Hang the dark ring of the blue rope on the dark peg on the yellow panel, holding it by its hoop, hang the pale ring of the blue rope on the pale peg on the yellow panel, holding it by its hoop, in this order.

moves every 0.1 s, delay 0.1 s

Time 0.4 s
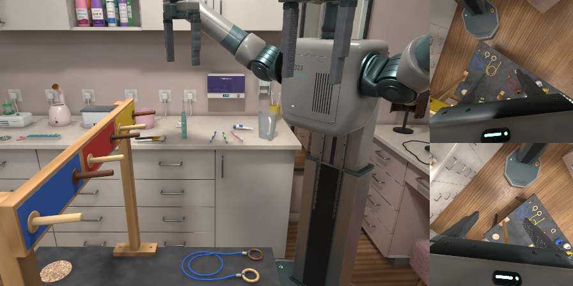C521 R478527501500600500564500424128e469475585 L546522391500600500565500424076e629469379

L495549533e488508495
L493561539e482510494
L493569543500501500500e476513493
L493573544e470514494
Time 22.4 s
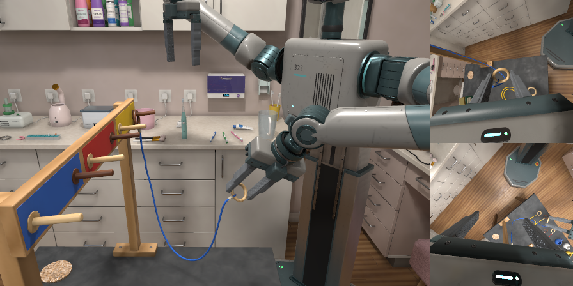C521 R478526501500600500564500424128e469474585 L518595422450576542586545522050e628530358

L474447497520470506500
L472448497520470507500
L470449497520471507500e496498500
L468451497520471507500e489503500
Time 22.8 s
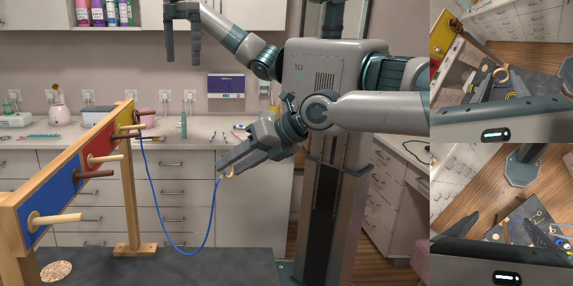C521 R478527501500600500564500424128e469474585 L510578421432563537570542557050e631528358

L465453497520470506500e478507501
L462456496520470506500
L458459496520470507500
L455462496519470507500
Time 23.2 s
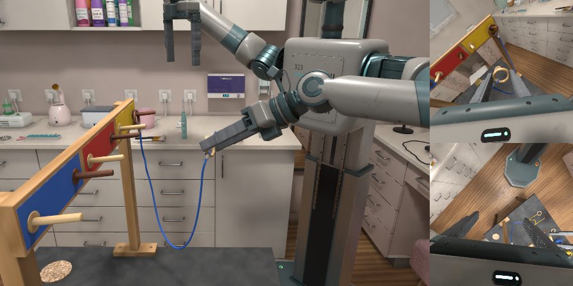C521 R478527501500600500564500424128e469474585 L499564419418552525545531584050e626529359

L452467496518472507500
L451473497516475506500e441519512
L452482498512481505500e446513513
L457489499508488503500
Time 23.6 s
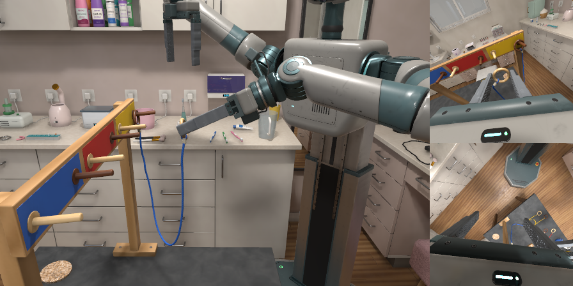C521 R478527501500600500564500424128e469474585 L484553418410543508516514598050e610535361

L467495500
L478498500501497501500
L488499500
hold
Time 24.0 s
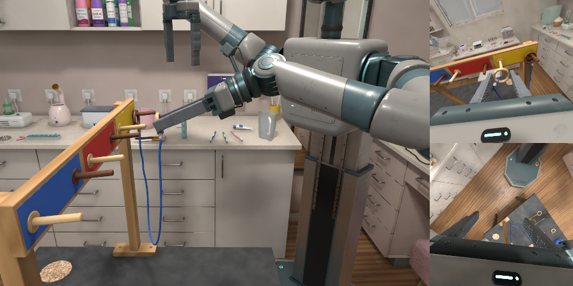C521 R478527502500600500564500424128e469474585 L471551418409541502505508600050e598537364

hold
hold
hold
hold
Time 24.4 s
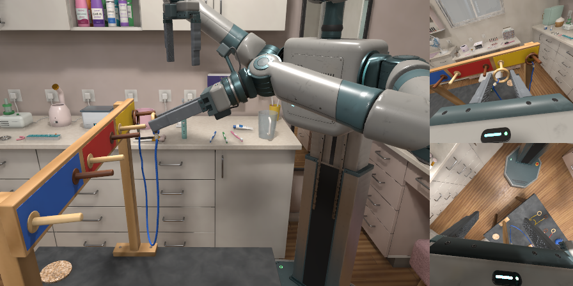C521 R478527502500600500564500424128e469474585 L470551417409540501505508600050e597537365

hold
hold
hold
hold
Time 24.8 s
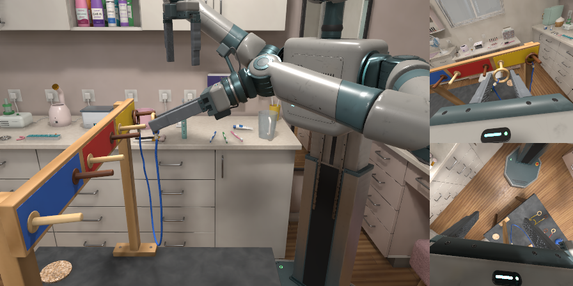C521 R478527502500600500564500424128e469474585 L470551417409540501505508600050e597537365

L496500501
L490502502
L482503502
L477504502
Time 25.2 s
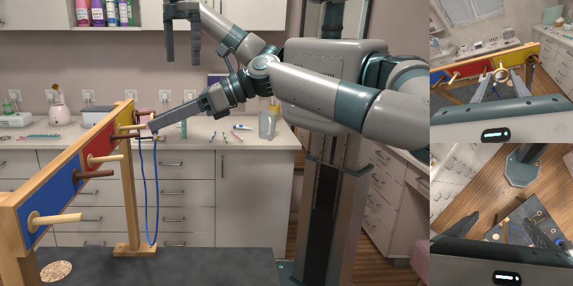C521 R478527501500600500564500424128e469474585 L469551418409540501505508600050e596538365

L473505501
L473506501e479503509
L477508501e482503508
L482508501
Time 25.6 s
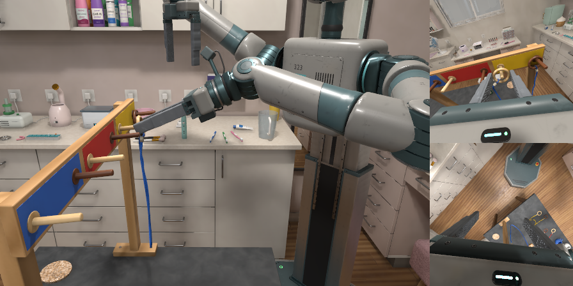C521 R478527501500600500564500424128e469474585 L460553418409541501505508600050e589539368

L489508500
L494506500
L498504500
hold
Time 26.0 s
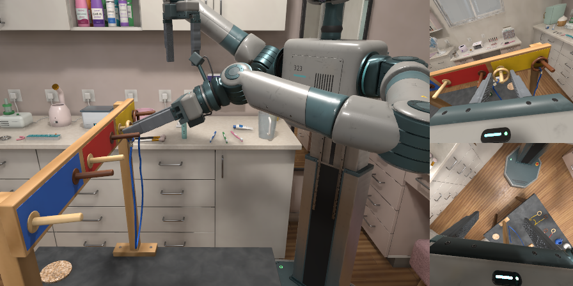C521 R478527502500600500564500424128e469474585 L455556418409541501505508600050e586540369

hold
hold
hold
hold
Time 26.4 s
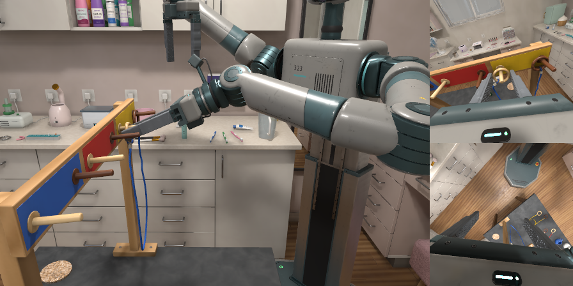C521 R478527502500600500564500424128e469474585 L455556418409540501505508600050e585541369

hold
L502499500500500500526
hold
hold
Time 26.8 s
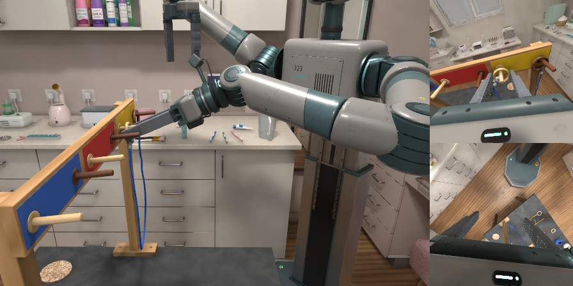C521 R478527502500600500564500424128e469474585 L455556418409540501505508600052e585541369

hold
hold
hold
hold
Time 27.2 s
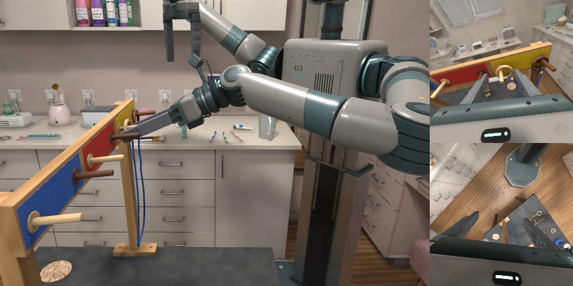C521 R478527502500600500564500424128e469474585 L455556418409541501505508600076e586540369

hold
hold
hold
hold
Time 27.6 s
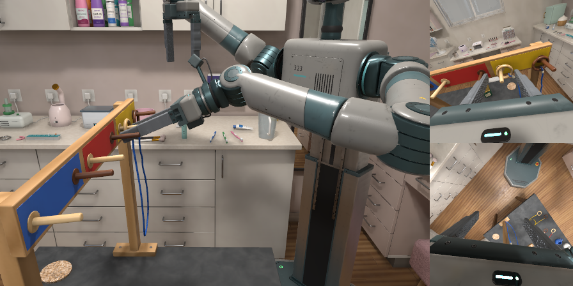C521 R478527502500600500564500424128e469474585 L455556418409541501505508600076e586540369

L510498500
L520496500
L534494500
L545493500
